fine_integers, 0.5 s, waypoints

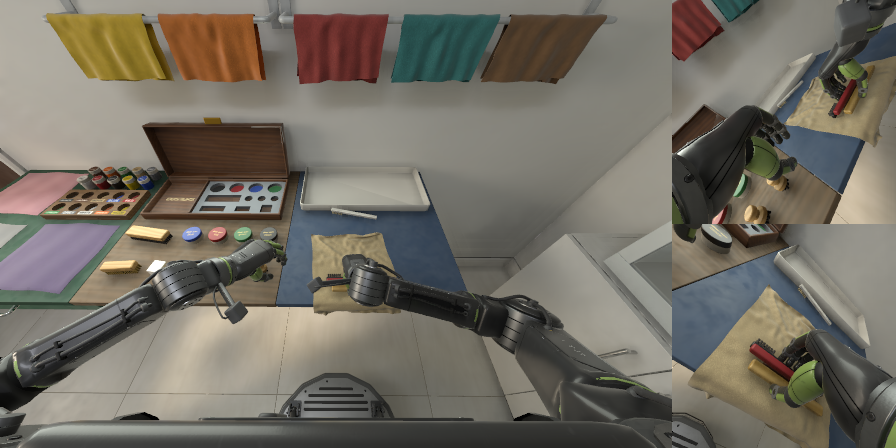R 394 -37 820, 0 0 -100, 100 7 0, 38, tips 16 19 124, 21 72 126, 3 72 126, -13 70 122, -28 68 109. L 391 157 899, 25 -17 -95, -77 56 -31, 30, tips 15 -24 125, 21 -69 126, 4 -69 125, -13 -70 122, -28 -71 110. Base. Head 0 49. Camera 100 1 1405, 66 0 -75, 0 -100 0
39424,-3675,82010,-21466,-22929,-46,3753,1575,1916,12441,2084,7185,12569,344,7152,12562,-1291,7020,12202,-2800,6809,10936,39135,15656,89892,-13463,26400,-4096,2986,1456,-2444,12479,2107,-6932,12556,380,-6928,12540,-1276,-6956,12161,-2784,-7144,10956,0,0,0,17,8499

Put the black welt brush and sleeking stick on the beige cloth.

39422,-3731,82060,-21469,-22928,-43,5229,1579,1294,12466,2087,8031,12579,342,7989,12558,-1292,8035,12200,-2753,8210,10938,39147,15659,89886,-13463,26401,-4094,2998,1455,-2483,12465,2104,-6938,12554,381,-6946,12546,-1279,-6962,12158,-2766,-7094,10928,3,0,1,22,8495
